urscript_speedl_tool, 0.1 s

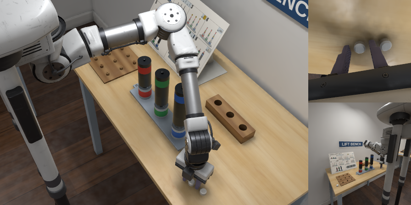R 128 1059 586, 0 100 0, 79 0 -61, 38. Base. Camera 1074, 0 75 66, 100 0 0

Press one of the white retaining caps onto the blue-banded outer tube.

speedl(in_tool([0.000, 0.000, 0.000, 0.00, 0.00, 0.00]), a=5)
rq_move(255)
set_base([0.000, 0.000, 0.00])
